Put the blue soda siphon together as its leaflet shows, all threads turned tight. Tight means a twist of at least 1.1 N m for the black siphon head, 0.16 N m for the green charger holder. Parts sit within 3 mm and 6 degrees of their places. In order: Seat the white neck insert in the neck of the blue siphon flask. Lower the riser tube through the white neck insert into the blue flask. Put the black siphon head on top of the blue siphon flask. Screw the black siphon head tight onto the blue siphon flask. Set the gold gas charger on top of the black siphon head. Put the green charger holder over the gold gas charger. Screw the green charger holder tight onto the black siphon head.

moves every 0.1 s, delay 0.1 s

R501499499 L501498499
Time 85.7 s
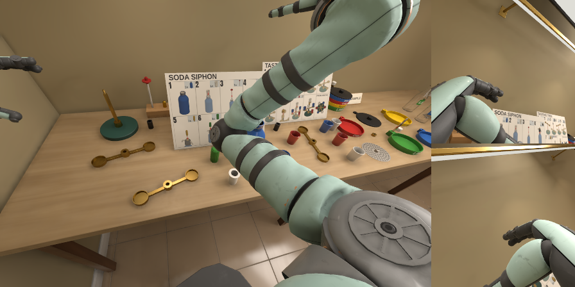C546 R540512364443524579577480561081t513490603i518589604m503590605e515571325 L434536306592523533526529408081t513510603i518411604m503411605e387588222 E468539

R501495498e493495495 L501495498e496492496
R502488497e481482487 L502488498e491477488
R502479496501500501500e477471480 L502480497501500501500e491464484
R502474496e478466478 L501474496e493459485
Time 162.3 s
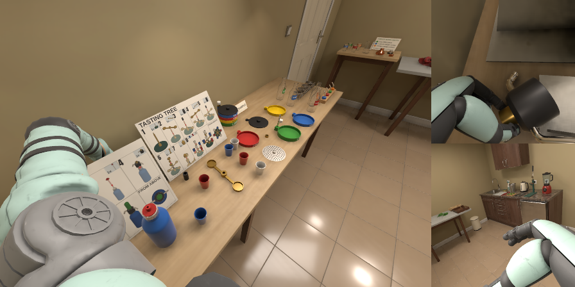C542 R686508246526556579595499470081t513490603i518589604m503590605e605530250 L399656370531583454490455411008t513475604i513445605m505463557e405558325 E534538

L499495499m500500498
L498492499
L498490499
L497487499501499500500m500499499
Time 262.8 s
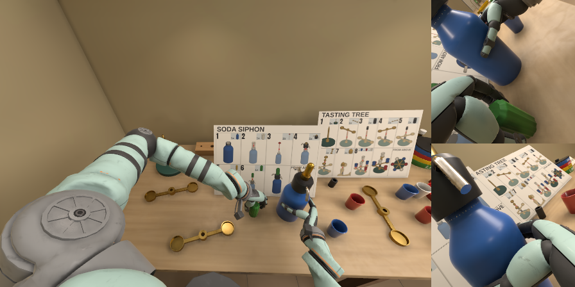C541 R564640329453523585588502548076t515496604i519585604m505585605e564630207 L531652328500600500404500472040t513488605i517436605m504435605e444577339 E534538

Lt500496500i500505500m500505500
Lt500496500i500505500m500505500
Lt500496500i500506500m500505500
Lt500500499i500501500m500505500
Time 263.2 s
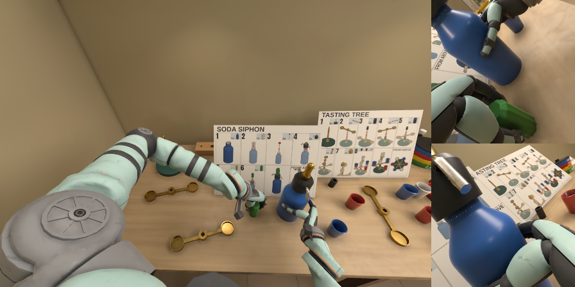C541 R564640329453523585588502548076t515496604i519585604m505585605e564630207 L531652328500600500404500472031t513484605i517441606m504441605e444577339 E534538

Lm500505500
Lm500505500
Lt500499500i500502499m499500500
Lt501489499i500508498m500502499
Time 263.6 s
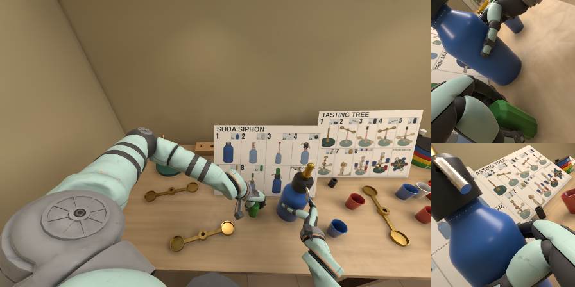C541 R564640329453523585588502548076t515496604i519585604m505585605e564630207 L531652329500600500404500472030t513486604i517441606m504445606e444577339 E534538

Lt501480496i500513497m500504498
Lt501479495i500513496m501506497
Lt501481496
Lt502481496i499514496m500506498
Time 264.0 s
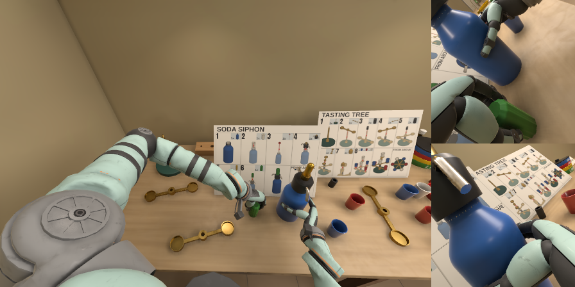C541 R564640329453523585588502548076t515496604i519585604m505585605e564630207 L531652328500600500404500472026t512483604i518443605m503445605e444577339 E534538

hold
Lt503480495
hold
hold
hold
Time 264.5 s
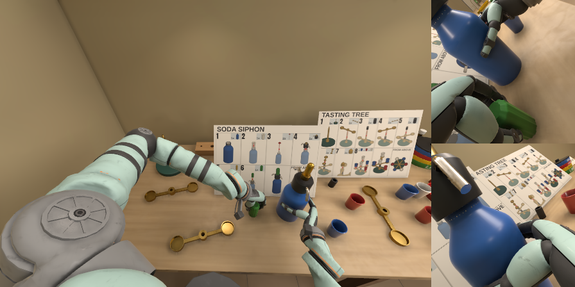C541 R564640329453523585588502548076t515496604i519585604m505585605e564630207 L531652328500600500404500472026t512483604i518443605m503446605e444577339 E534538

L500496499
L500491499500499500500
L501482500500498500500
L503473501500496500500
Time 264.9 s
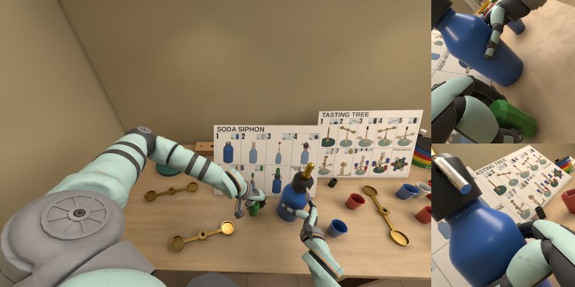C541 R564640329453523585588502548076t515496604i519585604m505585605e564630207 L531649328500600500404500471026t512483604i518443605m503446605e443577339 E534538

L507462504500491500500e504479506
L511453507500486500500e509475507
L514447507500483500500t504481495e514475506
L516444506500481500500t504478494i499515495m501507498e519472506
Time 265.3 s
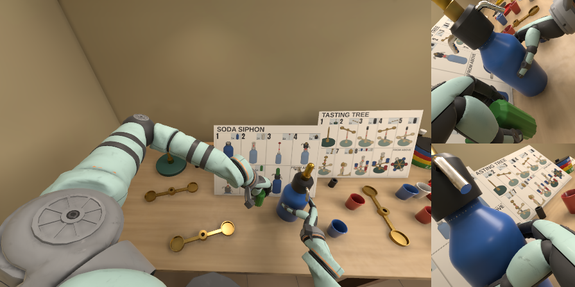C541 R564640329453523585588502548076t515496604i519585604m505585605e564630207 L535632331500600500410500456026t512483604i518443605m503446605e445568341 E534538

L518444503500480500500t504475493i499517495e525469505
L519445500500479500500t504473491i499519494m501508497
L520445498500477501500
L521446497501476501500t503473491
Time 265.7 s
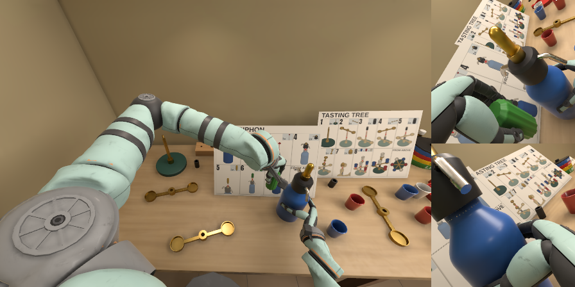C541 R564640329453523585588502548076t515496604i519585604m505585605e564630207 L542611332501600500425500433025t513482604i518443605m504446605e455555343 E534538

L523448496501476500500i499519493
L525451494500476500500
L526455494500476500500t502477493i499517494m500507497
L527462494500477500500t502475492i499518494m500508497
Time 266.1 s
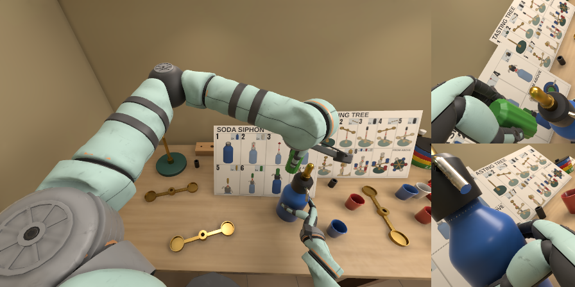C541 R564640329453523585588502548076t515496604i519585604m505585605e564630207 L553586331500600500459500409025t514482604i518443606m504446605e473537340 E534538

L525475496500478500500t502474491i499519493
L521487497501481500500
L513497499501488500500
L504504500500494500500
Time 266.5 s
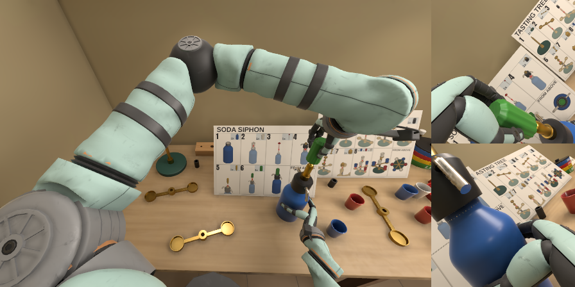C541 R564640329453523585588502548076t515496604i519585604m505585605e563630208 L563577329500600500489500401025t514482604i517443605m503446605e489524330 E534538

Lt502477493i500517494m500507497
Lt501481495i500514496m500505498
hold
hold
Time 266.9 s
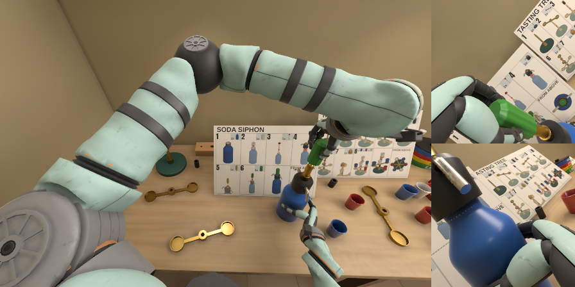C541 R564640329453523585588502548076t515496604i519585604m505585605e563630207 L564578329500600500492500400025t514483604i517443605m503446605e492524328 E534538

L500501499501500499500i500514496
L499503500502500499500
L499508500503500499500
L499512499503500498500
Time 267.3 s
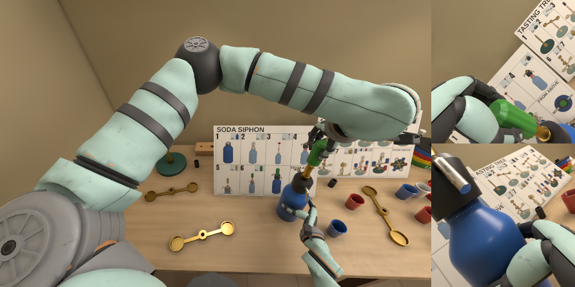C541 R564640329453523585588502548076t515496604i519585604m505585605e563630208 L564579329501600502492502400025t513483604i517443606m503446605e492524329 E534538

L499516499
L499520499
L499521499
L499520500
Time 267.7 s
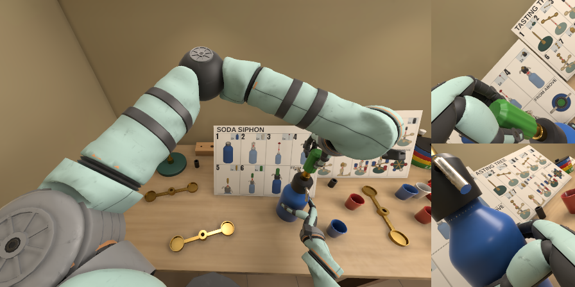C541 R564640329453523585588502548076t515496604i519585604m505585605e563630208 L564588329502600504492504400025t513483604i517443606m503446605e492528330 E534538

L500517500
L500514500
L499509499
L499504499
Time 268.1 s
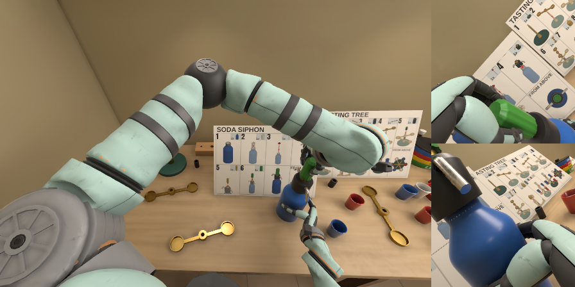C541 R564640329453523585588502548076t515496604i519585604m505585605e563630207 L564595329502600504492504400025t513483604i517443606m503446605e494533330 E534538

hold
L500500499t501479494i500516495m501506498
Lt501476493i500518494m501507497
Lt501474492i499520493m501508497
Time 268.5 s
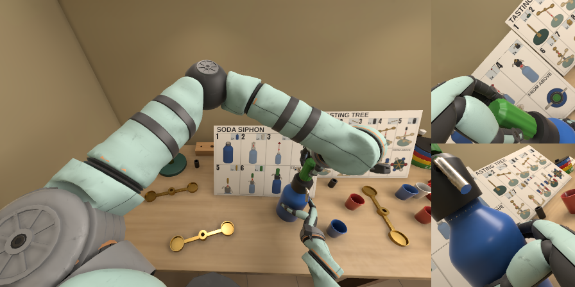C541 R564640329453523585588502548076t515496604i519585604m505585605e563630207 L564596329502600504492504400025t513482604i518443606m503446605e494534330 E534538

L500500499500501500500t502474492m500508497
L500500499500507500500i499519493
L499500499500515500500
L499500500500525500500
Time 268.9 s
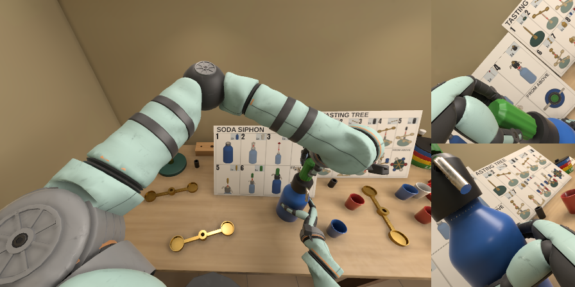C541 R564640329453523585588502548076t515496604i519585604m505585605e563630208 L564596329503600504485504401025t512482604i518443606m503446605e493534331 E534538

L499500500500535500500
L499500500500545500500
L500500499500551500500
L499501499500553500500
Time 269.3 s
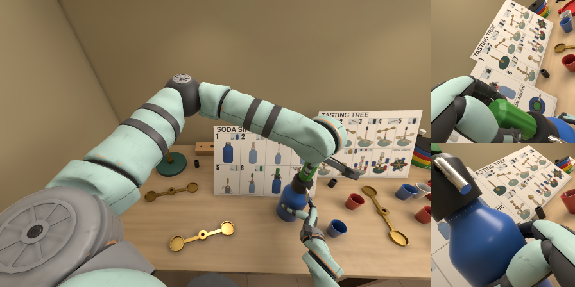C541 R564640329453523585588502548076t515496604i519585604m505585605e563630207 L564596330504600502433504426025t512482604i518443606m503446605e480542339 E534538

L499501499500553500500
L500500500500553500500
L500501501500553499500t504474492
L501501500500553499500
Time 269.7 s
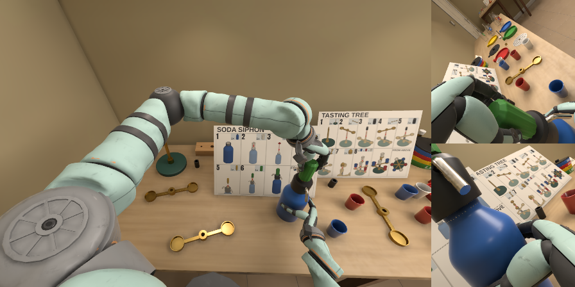C541 R564640329453523585588502548076t514496604i520584604m505585605e564630208 L564596329503600500401503486025t511482604i518443605m503446605e468551343 E534538

L501500500500552500500
L500500499499553500500
Rt498549492i499473501m498473498 L500500499499553500500
L500500499500553500500
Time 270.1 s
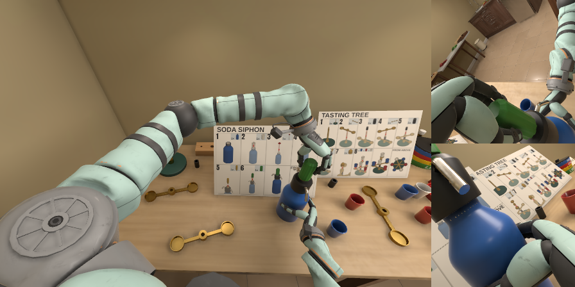C541 R564640329453523585588502548076t514496604i520584604m505585605e563630208 L564596329502600497428503569025t512482604i518443605m503446605e475559340 E534538

L500500498500552500500e554504474
L500500498500545500500t505474492
L499500499500535500500e541495474
L499500500501520500500
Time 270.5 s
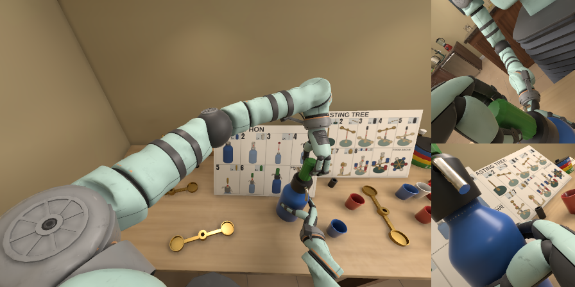C541 R563640329453523585588502548076t515496604i520584604m505585606e563630208 L564596329499600496490504599025t512482604i518443605m503446605e496559331 E534538

L499500500501507500500
hold
hold
L498500500t503480494i499515495m500506498
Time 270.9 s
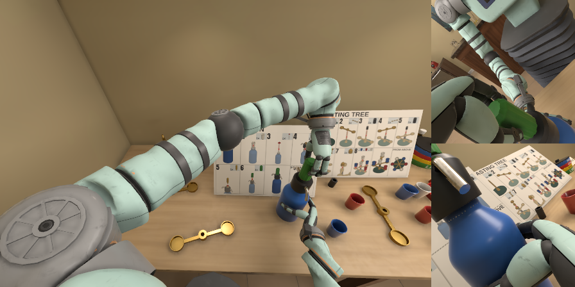C541 R564640329453523585588502548076t515496604i520584604m505585606e563630208 L564596329499600496502504600025t513482604i518443605m503446605e502558326 E534538

Lt501493499i499505499m500502500
L498500500500499500500t500501500i500499500m500499500
L498500501500496500500t500501500i500499500m500499500
L499500501503487500500t501502500i500498500m500498500
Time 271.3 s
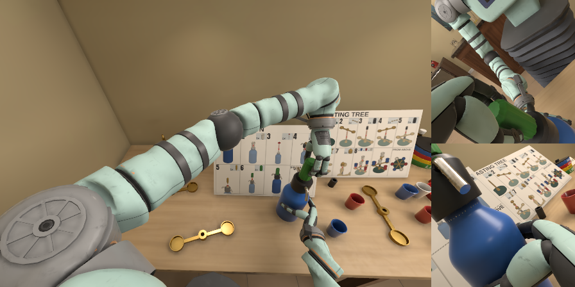C541 R564640329453523585588502548076t515496604i520585604m505585606e563630208 L564596329499600497501503600028t512484604i518441606m503445606e502558327 E534538

L499499500506476501500t501502500i500498500m500498500
L499498500507463502500t500505500i500495500m500493500
L500498501507452503500t500507500i500491500m501487499
L500498501506447504500t500504500i500493500m501487499
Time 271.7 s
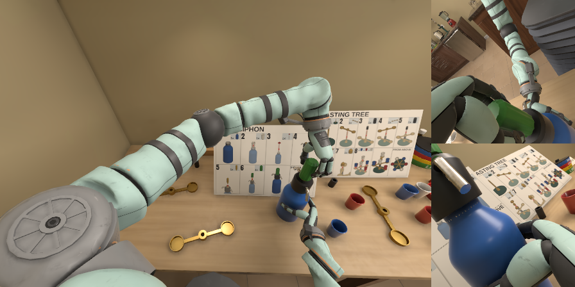C541 R564640329453523585588502548076t515496604i520584604m505585606e563630207 L564596329496600505458494591036t513487604i518438606m503440606e492561333 E534538

L500499500505446504500m501494499
L501499500504447505500m500499500
L501498501503448506500m500502500
L500498501501447504500
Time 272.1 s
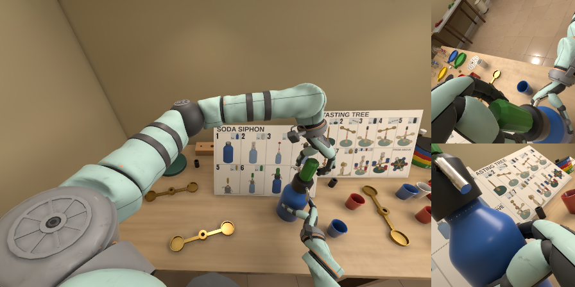C541 R564640329453523585588502548076t515496604i520585604m505585606e564630207 L564596330483598504406482531046t513490604i518432606m504431605e479558339 E534538

L499498501500447501500
L498498501499447499500
L498499500499447499500
L498499500500446500500
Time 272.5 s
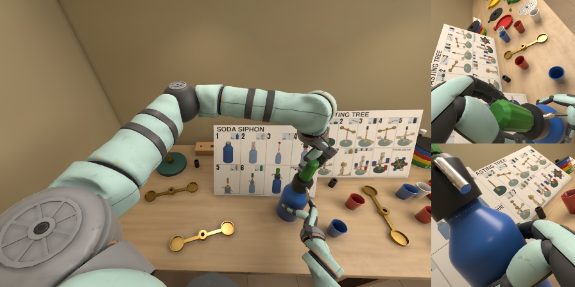C541 R564640329453523585588502548076t515496604i520585604m505585606e564630207 L564596330483598489414480453045t513490604i518432606m504432605e478547340 E534538

L498498499500446500500
L498498498500447500500
L498499499500447500500
L498499499500447500500
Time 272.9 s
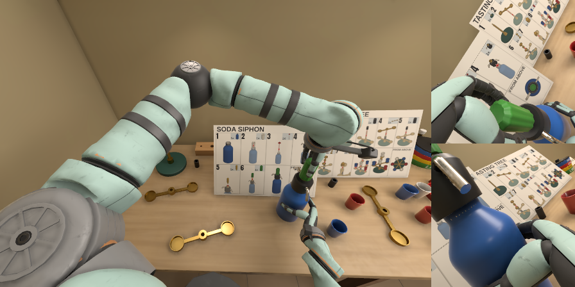C541 R564640329453523585588502548076t515496604i520584604m505585606e563630207 L563596330497598481475480405045t513490604i518432606m504432605e486535335 E534538

L498498498500448500500
L498498497500455500500
L499498497500466500500e520487480
L499499499500481500500
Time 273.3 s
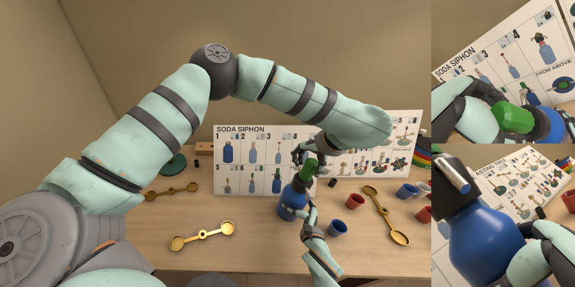C541 R564640329453523585588502548076t515496604i520585604m505585606e563630208 L563596329511598483544480412045t513490604i518432606m504432605e497526325 E534538

hold
hold
Ri498473501m500474497
Lt500497500i500503499m500502500
Lt500495500i500505499m500505500
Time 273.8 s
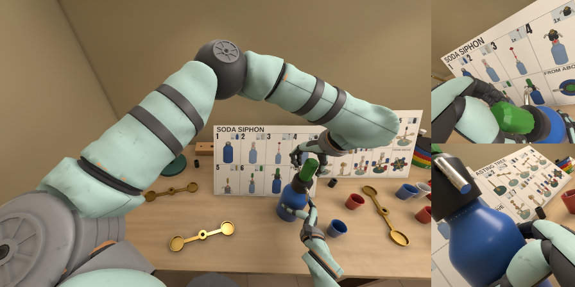C541 R564640329453523585588502548076t515496604i520584604m505585606e563630207 L563596329512598485553480418045t513490604i518432606m504432605e500524322 E534538

Lt500495500i500505500
Lt500495500i500505500m500504500
Lt500496500i500504500m500504500
Lt500496500i500505500m500504500
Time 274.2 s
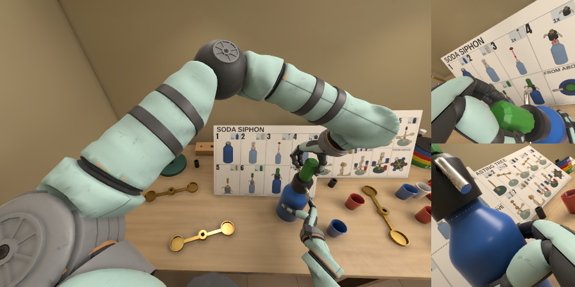C541 R564640329453523585588502548076t515496604i519585604m505585606e563630208 L563596329512598485553480417036t513485604i518437605m504437605e500524322 E534538

Lt500501500i500504500m500504500
Li500504500m500504500
Li500499500m500504500
Lm500504500
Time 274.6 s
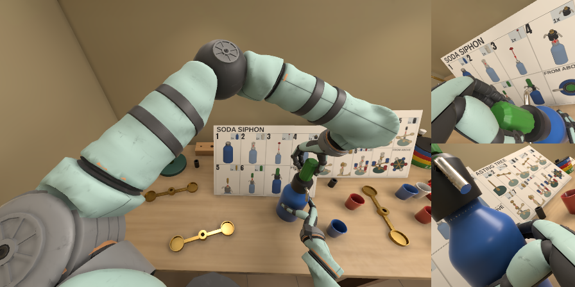C541 R564640329453523585588502548076t514496604i519585604m505585606e563630208 L563596329512598485553480417031t513485604i518441605m504442605e500524322 E534538

Lm500504500
Lm500504500
Lt500496500i499503500m500501500
Lt500489499i499507499m500502499
L500498499500501500500t501486497i499508498m500503498
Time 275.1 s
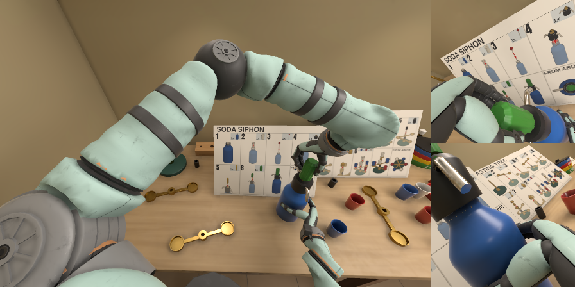C541 R564640329453523585588502548076t515496604i519585604m505585606e563630207 L563596329512598485553480417030t513485604i518440605m504445605e500524322 E534538

L500499500500508500500t501487497i500508498m500504498
L500499501500517500500t501485496i500510497m500505498
L500499501500530500500t501483496i500512497m500506498
L500499501500541500500
